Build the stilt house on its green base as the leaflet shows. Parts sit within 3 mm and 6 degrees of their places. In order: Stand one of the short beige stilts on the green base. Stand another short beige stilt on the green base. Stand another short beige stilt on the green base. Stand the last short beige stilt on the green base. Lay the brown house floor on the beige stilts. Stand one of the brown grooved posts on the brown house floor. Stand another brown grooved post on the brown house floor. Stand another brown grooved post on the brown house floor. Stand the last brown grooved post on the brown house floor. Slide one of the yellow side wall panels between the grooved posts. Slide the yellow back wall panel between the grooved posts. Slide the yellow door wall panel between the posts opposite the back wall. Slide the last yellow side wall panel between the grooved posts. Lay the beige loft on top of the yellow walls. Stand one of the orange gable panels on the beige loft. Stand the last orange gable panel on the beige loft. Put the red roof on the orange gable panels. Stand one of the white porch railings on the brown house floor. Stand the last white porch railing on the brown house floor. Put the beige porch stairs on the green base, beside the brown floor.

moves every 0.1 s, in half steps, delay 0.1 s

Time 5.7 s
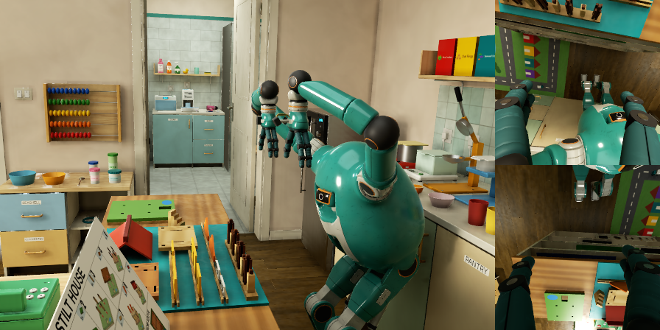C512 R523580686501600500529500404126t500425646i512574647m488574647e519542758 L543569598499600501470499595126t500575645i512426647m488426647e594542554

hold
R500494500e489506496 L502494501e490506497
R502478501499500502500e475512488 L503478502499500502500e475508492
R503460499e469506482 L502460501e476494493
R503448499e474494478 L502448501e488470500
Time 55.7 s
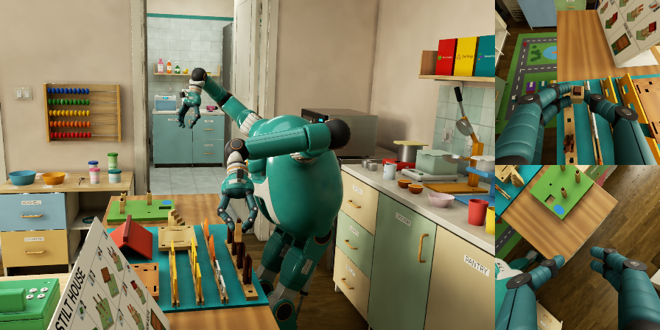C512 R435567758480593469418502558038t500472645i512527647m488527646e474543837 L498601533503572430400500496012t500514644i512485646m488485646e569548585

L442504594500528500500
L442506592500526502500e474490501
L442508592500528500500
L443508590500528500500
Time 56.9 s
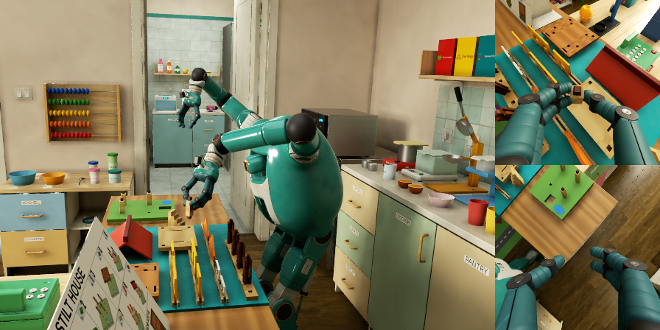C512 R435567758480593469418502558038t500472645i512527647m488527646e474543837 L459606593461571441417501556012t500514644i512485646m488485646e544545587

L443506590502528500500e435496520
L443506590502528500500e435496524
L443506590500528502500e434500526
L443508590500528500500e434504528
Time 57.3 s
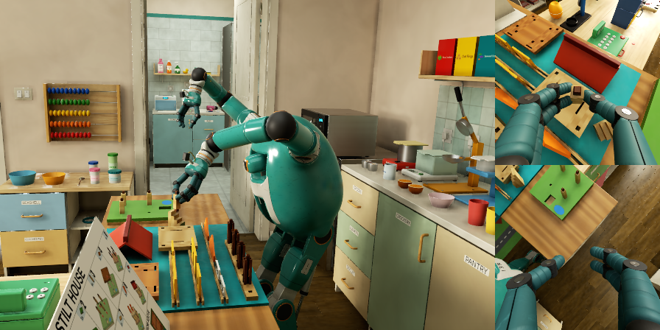C512 R435566757480593469418502558038t500472645i512527647m488527646e474543837 L446607613449571451431500572012t500514644i512485646m488485646e529544591

L443506590500528500500e436504532
L443508590500528500500e440504533
L443512588500528502500e441504537
L443518588500528500500
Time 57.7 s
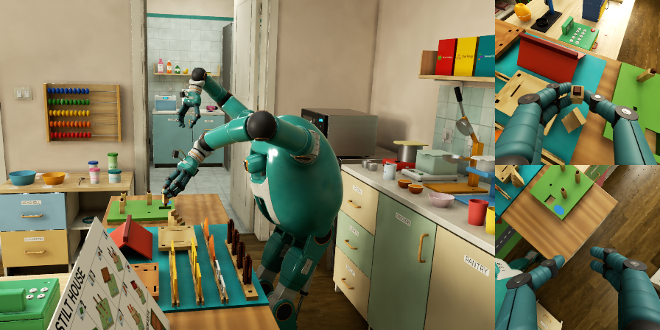C512 R435567757480593469418502558038t500472645i512527647m488527646e474543837 L434609632440571462447501585012t500514644i512485646m488485646e515545598

L443516590500528500500
L443520590500530500500
L445524586500528500500m500519491
L448534580502526500500e452522544
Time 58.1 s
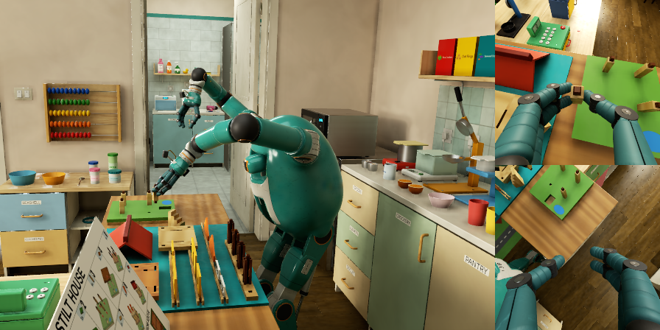C512 R435567757480593469418502558038t500472645i512527647m488527646e474543837 L421613652434571475466502594012t500514644i512485646m488485646e502548607

L455540567502522502500
L473542543500514502500
L490540517500506500500
L498526504
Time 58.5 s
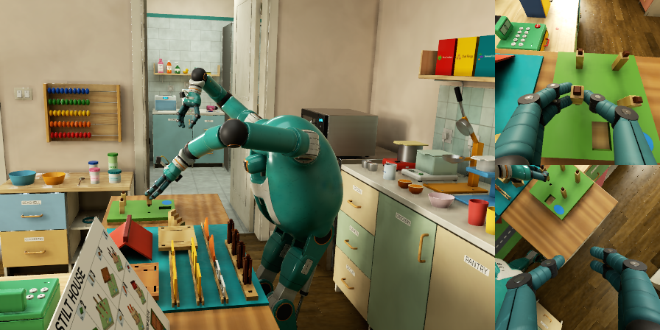C512 R435567758480593469418502558038t500472645i512527647m488527646e474543837 L413621664431571484479501598012t500514644i512485646m488486646e493554616

hold
hold
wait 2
L502502498
L502508500
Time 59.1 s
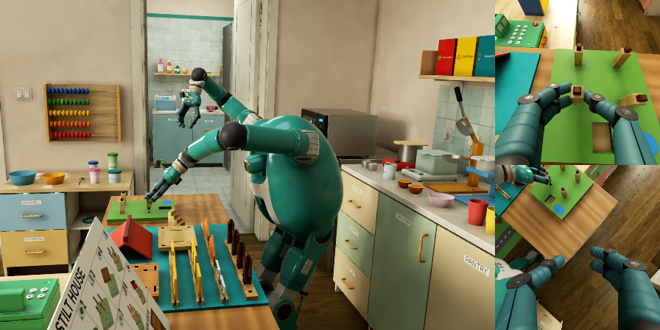C512 R435567757480593469418502558038t500472645i512527647m488527646e474543837 L412624664431571485479501598012t500514644i512485646m488486646e492556616

L500510500498500498500
L500512500
L500510500
L500512500
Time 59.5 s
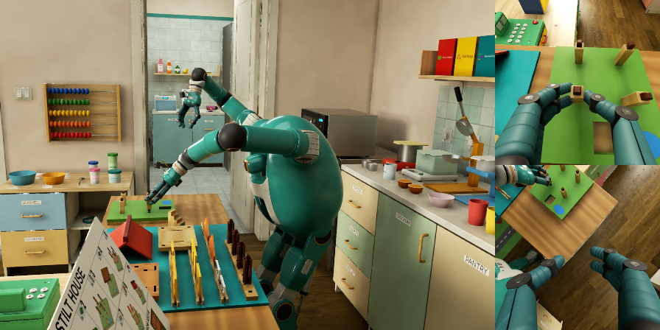C512 R435567758480593469418502558038t500472645i512527647m488527646e474543837 L413626664432571484479502598012t500514644i512485646m488486646e492557616

L500512500
L500512500
L500510500
L500510500
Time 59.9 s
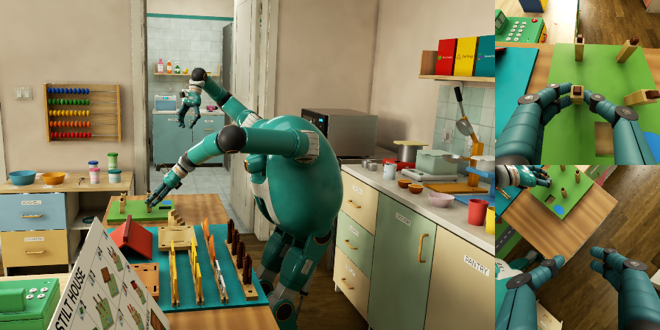C512 R435567757480593469418502558038t500472645i512527647m488527646e474543837 L413628664432571484479502598012t500514644i512485646m488486646e491559616

L500508500
hold
L500502500500500498500
hold
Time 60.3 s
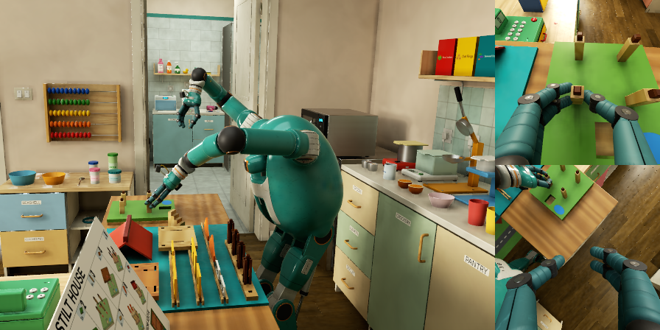C512 R435567758480593469418502558038t500472645i512527647m488527646e474543837 L413629664432571484479502598012t500514644i512485646m488486646e491560616

hold
Rt500497500i500504500m500503500 Lt500483493i500514495m500515494
R500498500t500488500i500512500m500512500 L500500500t500494498i500505498m500506498
Rt500480500i500520500m500520500 Lt500501500i500499500m500499500
R498494498t500475500i500525500m500525500 L500496500t500502500i500498500m500498500
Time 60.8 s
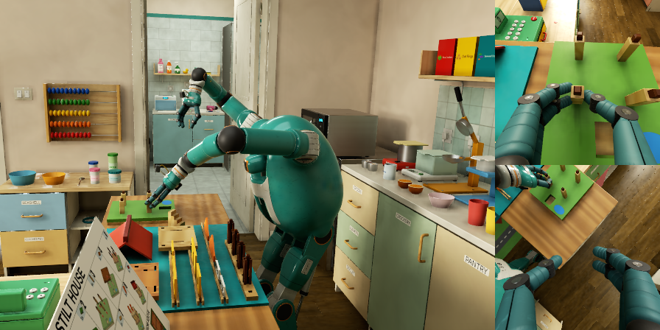C512 R435566758480593469418502558051t500465646i512534647m488534647e474543837 L413629664432572484479502598013t500515645i512485646m488485646e491560617

R495484489498504500500t500476500i500526499m500527500 L502482496500502498500t500503500i500497500m500497500
R491478475499508496500t500474499i500527499m500523500 L503464492504502497500t500503500i500496500m500496500
R481496445497516492500t500482500i500520499m500519500 L509456479512504487500t500511500i500489500m500489500
R470520418494524487500m500512499e454466452 L512456465517508478500t500519500i500482500m500481500
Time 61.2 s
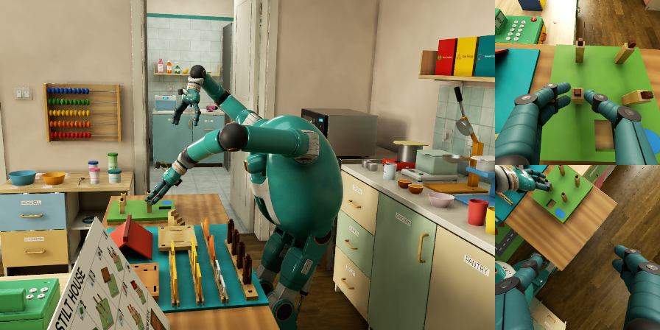C512 R433563754481593469421504561115t500433646i512567647m488565647e471541835 L413624663434574487480500598021t500519645i512481646m488481647e493557615

R466532403492528487500i500504500 L513456457521508474500t500525500i500476500m500475500
R466532403492528487500t500496500 L515458458523508475500t500527500i500473500m500473500
R464536403492528485500t500497499m500501500 L517458458523510475500t500525500i500473500m500473500
R462536401490528485500 L517458458523510475500t500527500i500476500m500473499
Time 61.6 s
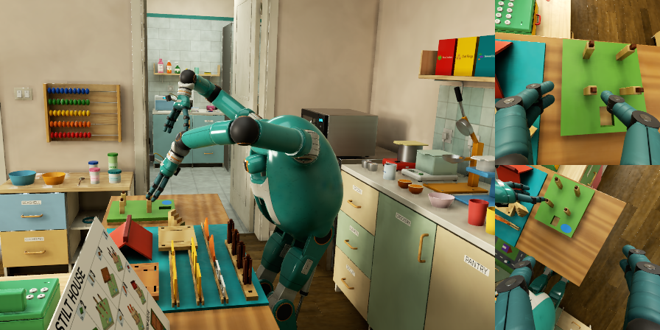C512 R426570733484593468436516575126t500425646i512574646m488573646e460534822 L417615655448586503486488598079t500549646i512453647m488453647e502550607

R464534401490528487500 L515460460523510475500t500522500i500482500m500479499
R464534403492528487500e456488420 L515462460524510473500t500512500
R464534403492528487500e460490416 L517466462521508474500t500504501i500491500m500494500
R464534403492530487500e462498415 L516472466521508478500t500504499
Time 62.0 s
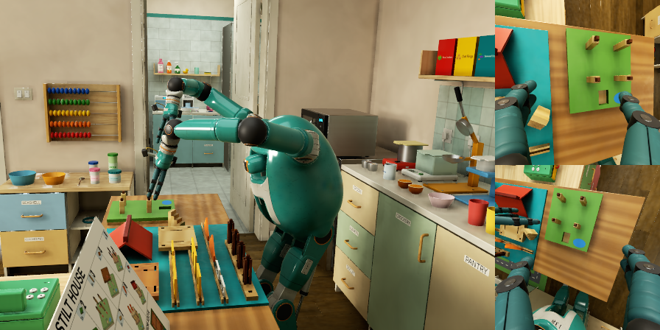C512 R418578711488593465456526586126t500424645i512574647m488574646e449531805 L421606646466591522489473596126t500573646i512431647m488428646e508550601

R467536409492528487500t500500501e468504419 L511498477514506484500t500502499
R470536418491524489500 L504518486507504491500
R479538445493516493500 L502520496
R491538477496508498500t500501500
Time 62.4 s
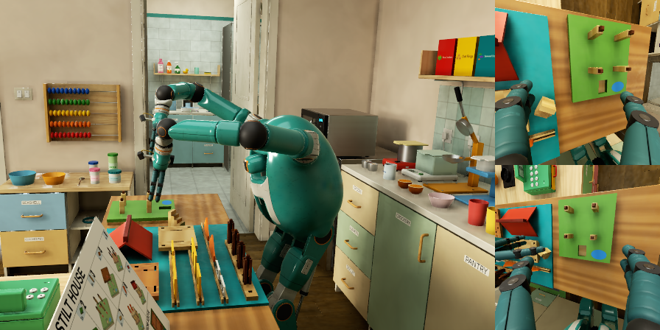C512 R411586693490592462476534591126t500424646i512574647m488574646e441532787 L423607642476592532490465593126t500575645i512426647m488426647e508553600

R499522496
R500508500
hold
hold
hold
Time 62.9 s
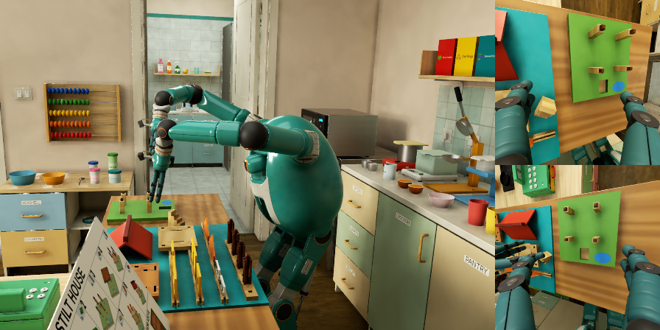C512 R410590691489592462478535591126t500425646i512574647m488574646e440534784 L423607642476592531490465593126t500575645i512426647m488426647e508553600

B500503500
B501506500
B502508500
B502511500
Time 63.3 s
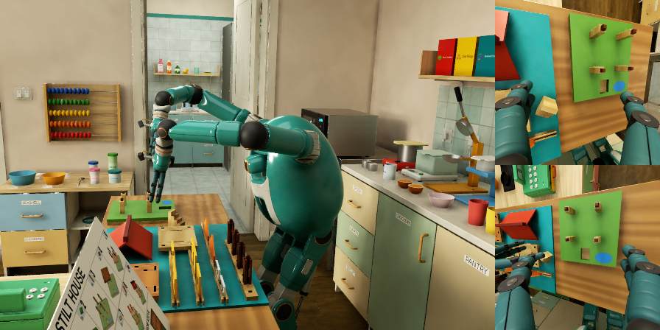C512 R411590690489592462478535591126t500425646i512574647m488574646e440534783 L424607641476592531490466593126t500575645i512426647m488426647e508553599

B502514500
B502516500
B503518500
B504521500
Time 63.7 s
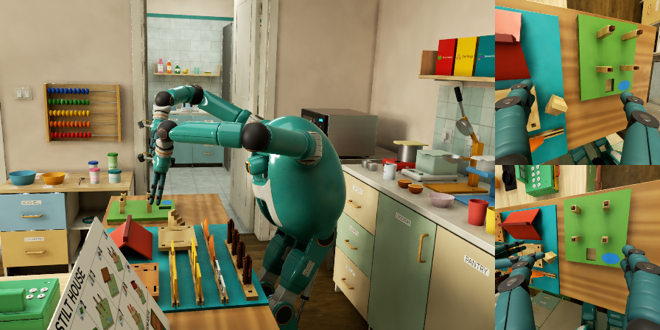C512 R412590683489592462478535591126t500425646i512574647m488574646e442534778 L425607635476592531490466593126t500575645i512426647m488426647e510553593

B504524500
B504526501
B504528501
B505529500
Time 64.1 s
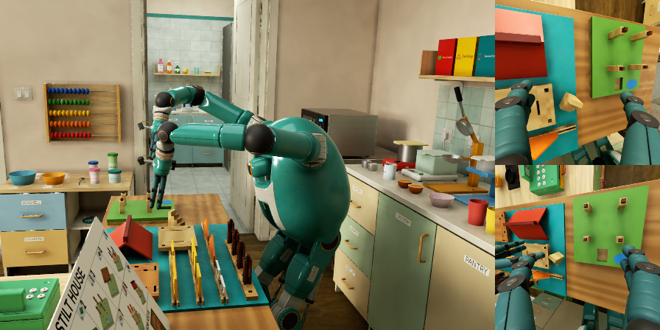C512 R415590673489592462477535591126t500425646i512574647m488574646e444534768 L428607624476592531489466593126t500575645i512426647m488426647e512553583

B506531500
B506533500
B506535500
B506536500
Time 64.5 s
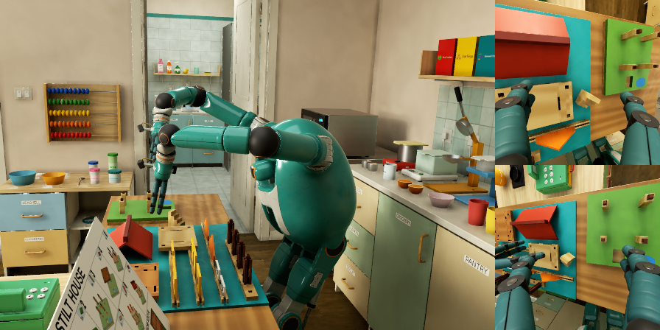C512 R418590659489592462477535591126t500425646i512574647m488574646e447534754 L431607610476592531489466593126t500575645i512426647m488426647e515553570

B506537501
B506538501
B506539500
B506540500
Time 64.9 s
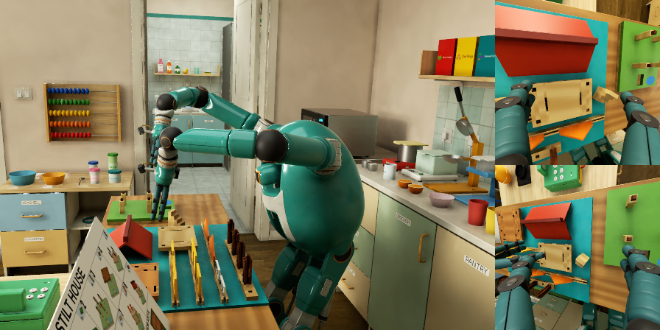C512 R422590643489592461477535591126t500425646i512574647m488574646e451534738 L435607594476592531489466593126t500575645i512426647m488426647e520553554

B507540500
B507540501
B507540501
B506539500
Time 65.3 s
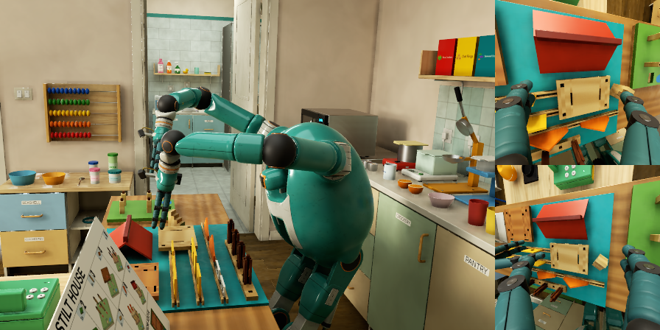C512 R426590625489592462477535591126t500425646i512574647m488574646e455534721 L440607576476592531489466593126t500575645i512426647m488426647e524553537

B506539500
B506538500
B507537501
B507537501
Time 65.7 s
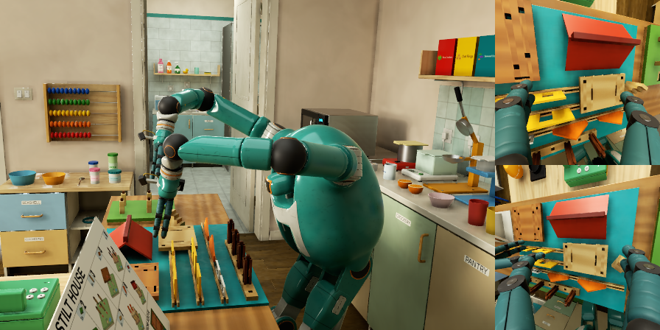C512 R431590609489592462477535591126t500425646i512574647m488574646e459534704 L444607560476592531489465593126t500575645i512426647m488426647e528553520

B506536500
B505534500
B505533500
L500500502 B505531500
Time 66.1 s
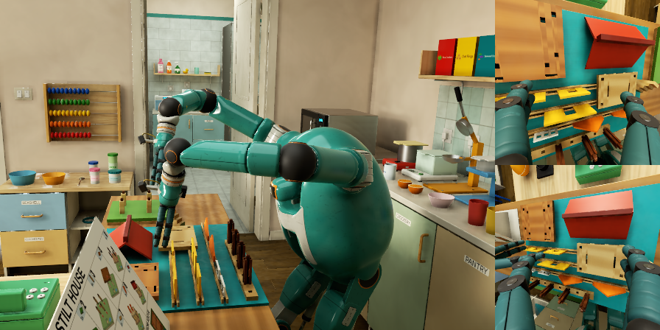C512 R435590593489592462477535591126t500425646i512574647m488574646e463534689 L448607544476592531489465593126t500575645i512426647m488426647e532553505

B505529500
B505527501
B504525501
B504523500
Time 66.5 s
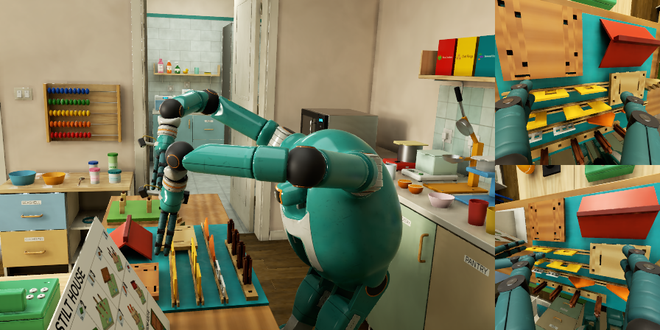C512 R437590581489592462477535591126t500425646i512574647m488574646e466534676 L451607532476592531489465593126t500575645i512426647m488426647e535553492

B503521500
B503518500
B503515500
B502513500
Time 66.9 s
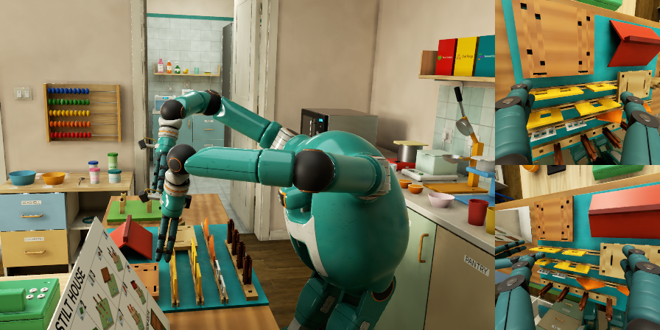C512 R440590572489592462477535591126t500425646i512574647m488574646e468534667 L453607523476592531489465593126t500575645i512426647m488426647e538553483

B501510500
B501507500
B501504500
hold
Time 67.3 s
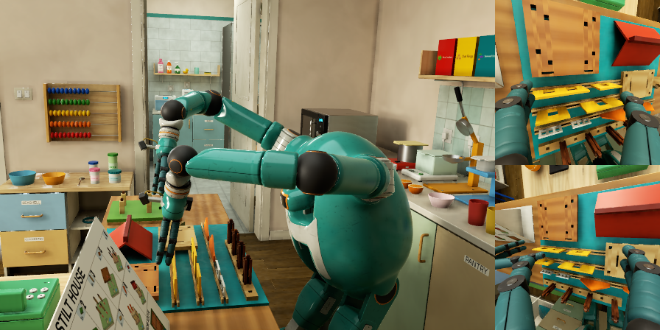C512 R441590568489592462477535591126t500425646i512574647m488574646e469534662 L454607520476592531489465593126t500575645i512426647m488426647e539553479

hold
hold
hold
hold
hold
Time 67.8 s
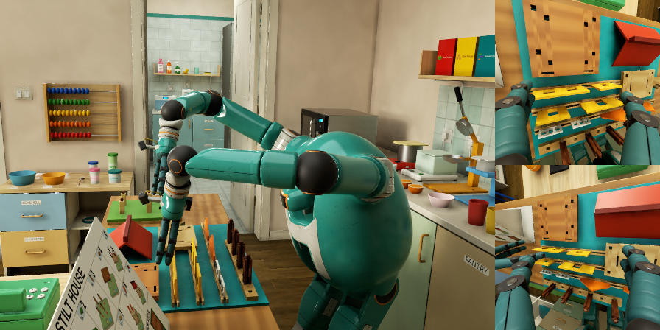C512 R441590568489592462477535591126t500425646i512574647m488574646e469534662 L454607520476592531489466593126t500575645i512426647m488426647e539553478

hold
R495492489 L493492495
R492490473 L481488489
R482520451 L464516481502500500500
R474556434 L451552473
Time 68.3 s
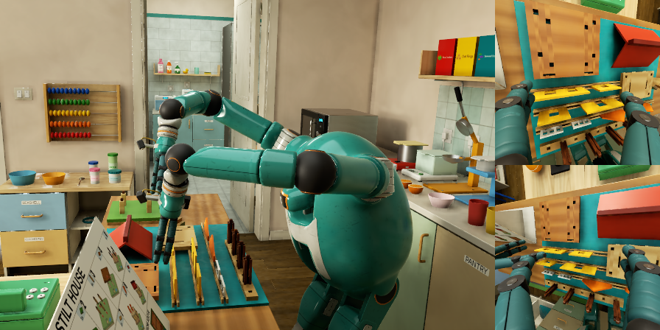C512 R440589566489592461477535591126t500425646i512574647m488574646e469533659 L452605518476592531489466593126t500575645i512426647m488426647e538553479

R469576425 L447570471
R470574423 L455566476502500500500
R472574424 L474556484
R472574424 L489540492
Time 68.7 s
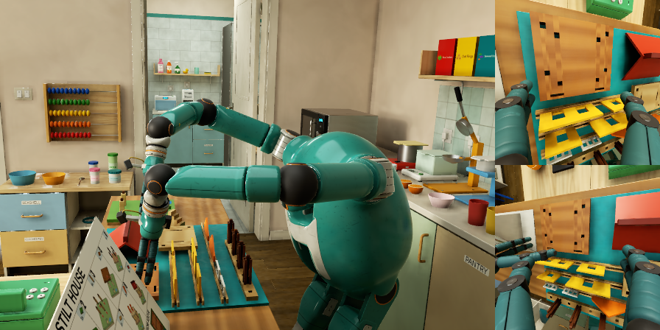C512 R434603550490592462477535591126t500425646i512574647m488574646e465542643 L442618513477591533489464593126t500575645i512426647m488426647e530562485

R473574428 L496520497
R476572436
R483560459
R492546481
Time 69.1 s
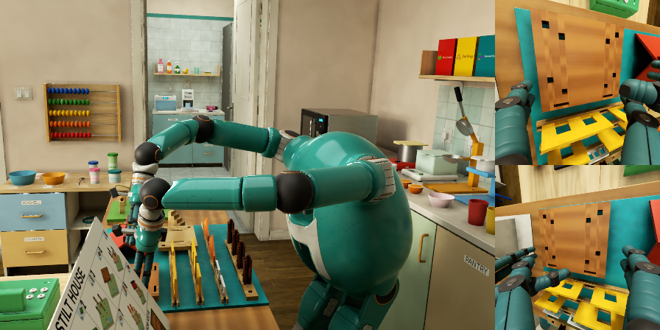C512 R428619535490592462477535591126t500425646i512574647m488574646e465554625 L440624512476591533489464592126t500575645i512426647m488426647e528566486

R497526496
hold
R498500500500500500500
hold
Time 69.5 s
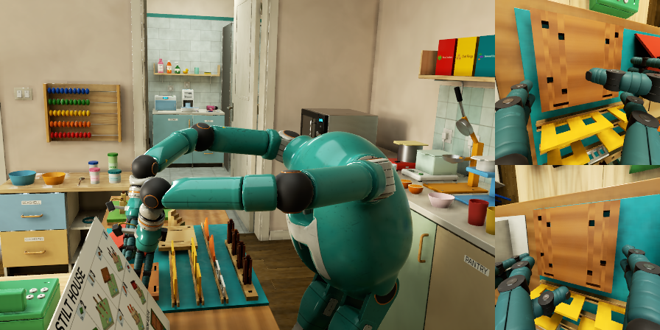C512 R427626533490592462477535591126t500425646i512574647m488574646e465559621 L440624512476591533489464593126t500575645i512426647m488426647e528566486

hold
hold
R500516500 L500516502498500500500
R498530500500498500500 L500530502
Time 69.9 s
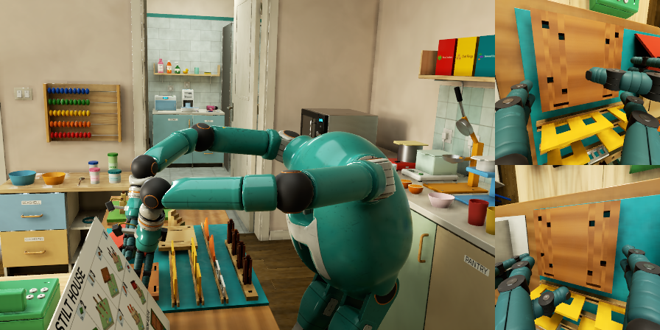C512 R427626533490592462477535591126t500425646i512574647m488574646e465559621 L440624512476591533489464593126t500575645i512426647m488426647e528566485

R499534496 L501532506498502500500
R499522492 L499522510498502502500
R504512488 L498512514
R504504486 L498504514
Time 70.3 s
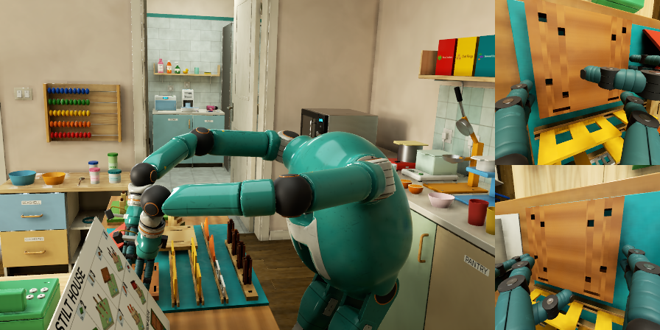C512 R427632532490592462476535590126t500425646i512574647m488574646e465563620 L440629513476592531490465593126t500575645i512426647m488426647e528568486

R504500484 L498500514
R504500484 L496500516i500502500
R504500486498500500500i500497501
Ri500495502m500494502 L499498510i500506502m500505502
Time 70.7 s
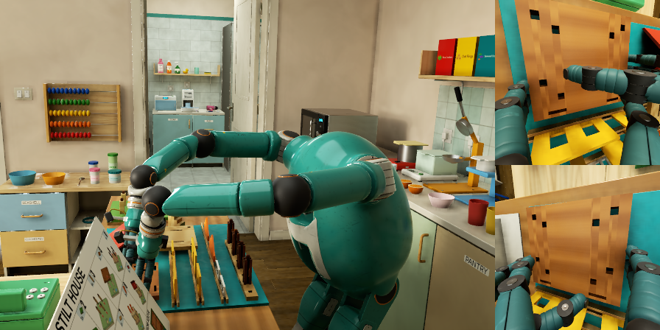C512 R427632530490592462476534591126t500425646i512578645m488578645e466564617 L440630515476592531489466593126t500575645i512421645m488422645e527568487

Ri500493503m500492503 L499498508i500508503m500506503
Ri500491504m500491504 Li500509503m500508503
R503496494i500490504m500490505 L497496506i500510503m500509503
R503492494i500489504m500489505 L497492506i500511504m500509504
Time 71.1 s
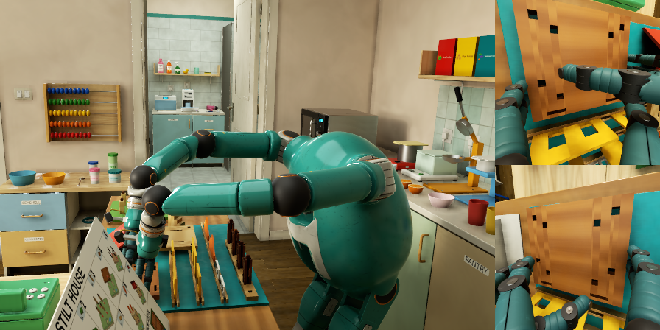C512 R427633529490592462476534591126t500425645i512579644m488579644e467564616 L440630516476592530489466594126t500575645i512421644m488421645e527568487

R505488493i500489504m500488505 L497488508i500511504m500509503
R507484493i500489504m500488504 L499484508i500511505m500510504
R507482493i500489504m500487504e502484498 L499482510i500512505
R505484493i500488504 L497484510i500513505m500511504
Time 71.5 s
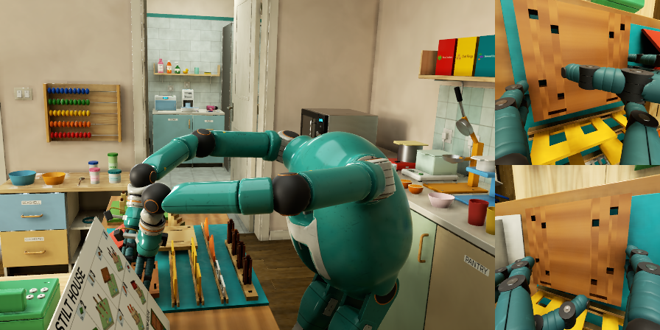C512 R427631529490592462476534591126t500425645i512577645m488577645e466563617 L440628515476592530489467594126t500575645i512422645m488423645e527567487

R505488491i500488504m500487505 L497488510
Rm500487505 Li500514505m500512504
Ri500488504m500487505 Li500515505
Rm500486505 Lm500512504
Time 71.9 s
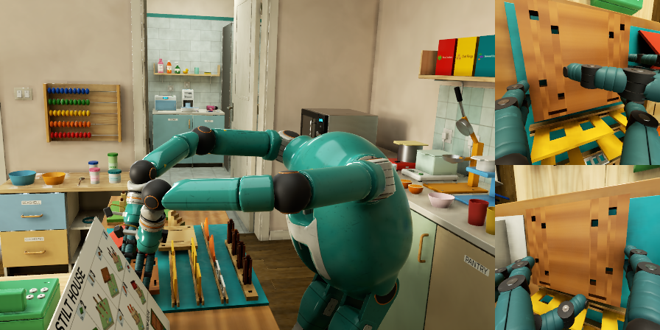C512 R427629530490592463476534591126t500425646i512576646m488576646e467561617 L440626515476592530488467594126t500575645i512423645m488424646e527566487

R507492491i500487505 L496492512i500515505m500512504
R507474493m500485505 L496474514i500516505m500513504
R504454497496496499500 L493454519504500503500i500516506m500513505
R499436510496492499500m500485505 L489438535504494503500
R491430523496488499500i500487504m500485505 L485430554502490500500i500516505
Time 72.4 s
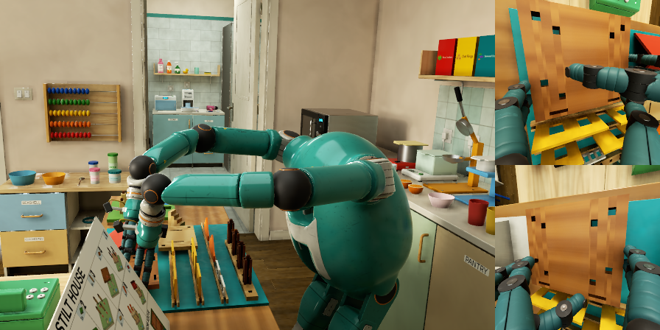C512 R426624530490592463475534591126t500425646i512575646m488576646e467558618 L440622515476592530488467593126t500575645i512425646m488425646e527564487

R481436540496482497500m500484505 L478436574502486502500i500516505e479456534
R475448551496476497500i500487504 L472448587504480503500
R474456557496474497500i500487504 L470456593504478503500m500512504
R474458557496474497500 L469458595504478503500i500516505
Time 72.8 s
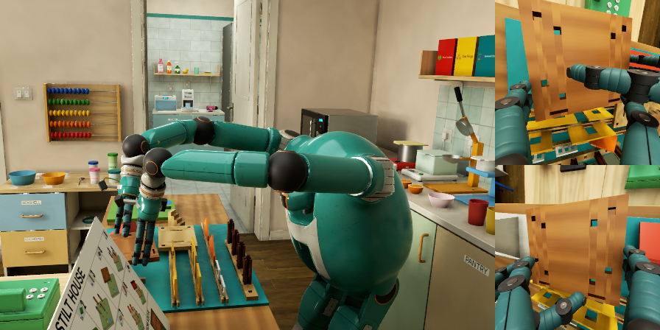C512 R421612540494592462465534587126t500425646i512575646m488575646e465554626 L436609527472593526476467591126t500575645i512425646m488426647e524555493

R472458557496474497500i500486504m500484505 L467456597503478504500
R477466553496474497500 L468462593503478504500m500513504
R485490536496480497500 L476488572504486503500
R496514516496488497500m500483505 L484512546504492503500i500517505
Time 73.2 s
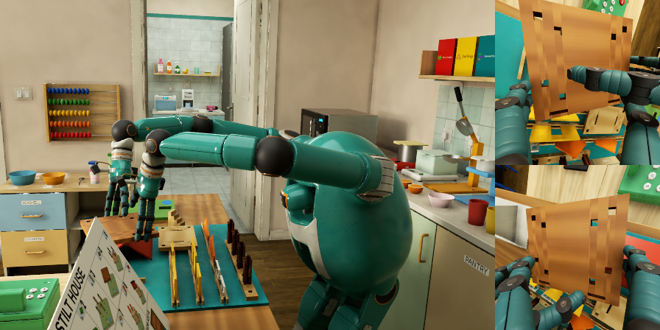C512 R414604555502592461450534579126t500425646i512575646m488575646e463553633 L430602544468593521459467585126t500575645i512425646m488425647e518549504

R504516497498494498500 L491516525
hold
hold
R514498488496498497500
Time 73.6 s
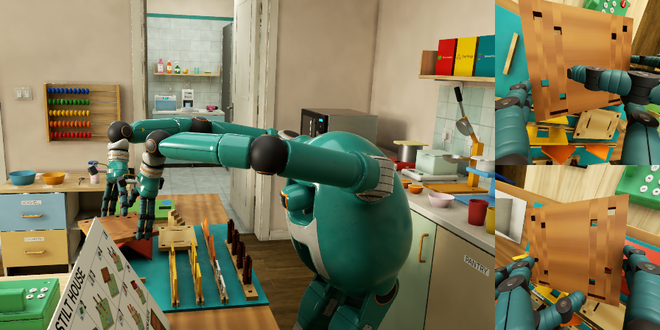C512 R412607559503592462446534577126t500425646i512574646m488575646e462555634 L429604548468593519455467583126t500575645i512425646m488426647e516550508

R512498487i500486505m500483505 L494496511
hold
L494496511i500517505
hold
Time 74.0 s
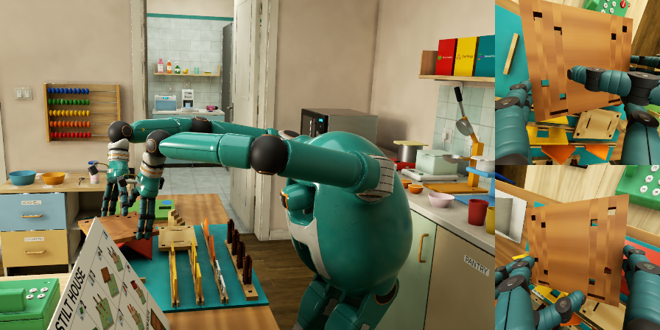C512 R412607559503592462445534577126t500425646i512574647m488574646e462555634 L429604549468593519455467583126t500575645i512426647m488426647e516550508

B500498498
B500494494
B500488488
Li500518505 B499483482
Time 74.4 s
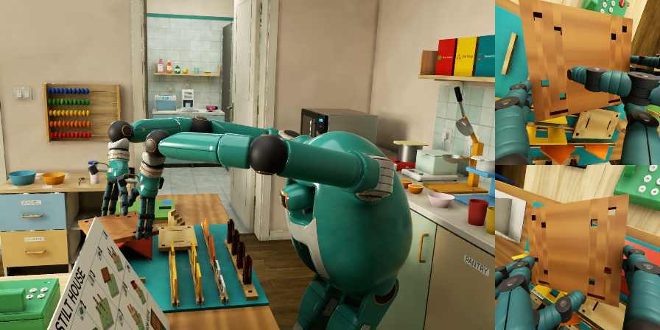C512 R411606560503592462446534577126t500425646i512574647m488574646e462555636 L428604550468593520456467583126t500575645i512426647m488426647e515550509

Rm500482505 Lm500513504 B499478477
B499473473
B499470469
Ri500486504 B499467466
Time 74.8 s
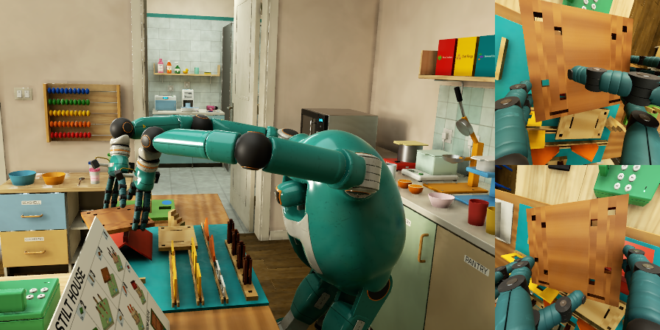C512 R406606580500592462451534580126t500425646i512574647m488574646e462555652 L422604569469593522461467586126t500575645i512426647m488426647e506550522

R510498488 B498465464
B498464463
B498464462
B498465463
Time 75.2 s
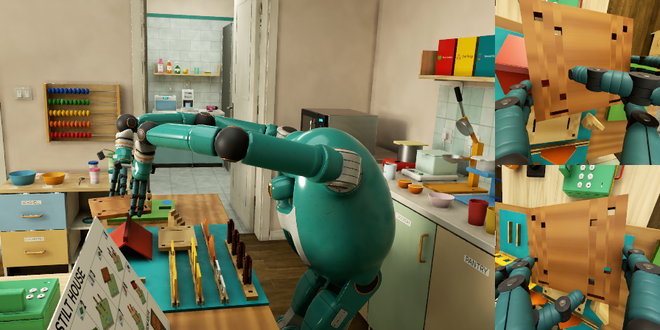C512 R399607613496592462460534585126t500425646i512574647m488574647e463555678 L414604600472593525471467590126t500575645i512426647m488426647e493550544

B498466465
B499469468
Rm500483505 B499472471
B499476475
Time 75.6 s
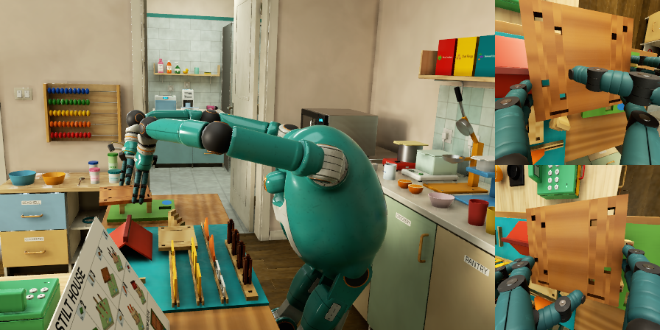C512 R397607647492592462469534589126t500425646i512574647m488574647e467555704 L410604632474593527480467592126t500575645i512426647m488426647e482550568

Lm500512504 B499481480
Ri500487503 B500486485
B500491491
hold
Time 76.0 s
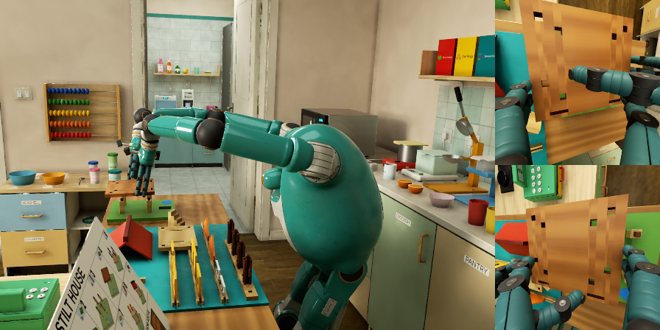C512 R397607667490592463475534591126t500425646i512573647m488574647e470555719 L409604651476593529486467594126t500575645i512426647m488426647e477550582

hold
hold
Ri500488504
hold
